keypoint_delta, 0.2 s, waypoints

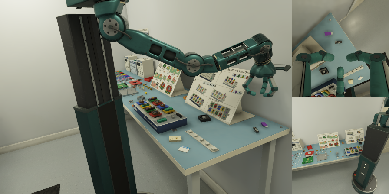R 479 323 809, 0 100 0, -70 0 -71, 35, tips 0 -26 137, 23 13 136, -22 13 136. Base. Camera 509, -4 32 95, 99 11 0

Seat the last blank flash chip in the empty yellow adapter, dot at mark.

R500521500503500503497500497t500500500i500501500m500500500 B500500500
